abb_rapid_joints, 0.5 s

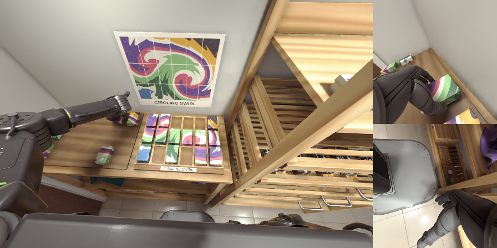R joints 11 21 -108 45 10 -22 63, 82 -216 512, -49 -34 -80, 66 46 -60, 81, tips 13 -10 103, 18 89 104, 3 90 105, -11 90 102, -24 88 86. L joints 70 47 -98 76 39 -76 144, 597 396 911, 34 0 -94, -1 -100 -1, 30, tips 12 -10 104, 13 -68 105, 5 -37 57, -8 -34 51, -17 -33 46. Torso joints 826. Base. Camera 128 4 1487, 60 3 -80, 5 -100 0
T_ROB_R: MoveAbsJ [10.7,20.7,-108.2,44.6,10.0,-22.0,62.8], vmax, fine, tool0;
T_ROB_R: g_MoveTo 80.6;
T_ROB_R: Set_thumb [12.6,-10.4,103.3];
T_ROB_R: Set_index [17.7,89.1,104.2];
T_ROB_R: Set_middle [3.3,89.7,105.3];
T_ROB_R: Set_ring [-10.5,90.0,102.2];
T_ROB_R: Set_little [-23.7,87.9,85.7];
T_ROB_L: MoveAbsJ [70.0,46.7,-98.5,76.1,38.6,-76.2,143.9], vmax, fine, tool0;
T_ROB_L: g_MoveTo 30.0;
T_ROB_L: Set_thumb [12.4,-9.7,104.3];
T_ROB_L: Set_index [13.0,-68.0,105.4];
T_ROB_L: Set_middle [5.3,-36.6,57.2];
T_ROB_L: Set_ring [-8.0,-33.8,51.3];
T_ROB_L: Set_little [-17.2,-32.7,46.2];
Set_torso [826.0];
Set_base [0.0,0.0,0.0];

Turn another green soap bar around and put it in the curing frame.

T_ROB_R: MoveAbsJ [10.6,20.4,-108.2,43.9,10.1,-21.7,62.8], vmax, fine, tool0;
T_ROB_R: Set_thumb [12.5,-10.3,103.3];
T_ROB_R: Set_index [17.8,89.0,104.3];
T_ROB_R: Set_ring [-10.6,89.9,102.2];
T_ROB_R: Set_little [-23.7,87.8,85.8];
T_ROB_L: MoveAbsJ [81.6,61.3,-105.4,109.5,33.8,-68.8,127.1], vmax, fine, tool0;
T_ROB_L: g_MoveTo 15.2;
T_ROB_L: Set_thumb [13.4,-26.7,102.3];
T_ROB_L: Set_index [14.4,-51.6,103.3];
T_ROB_L: Set_middle [5.4,-37.6,52.7];
T_ROB_L: Set_ring [-8.0,-34.7,47.7];
T_ROB_L: Set_little [-17.6,-33.8,43.6];
Set_torso [827.1];
Set_base [0.1,0.1,0.0];
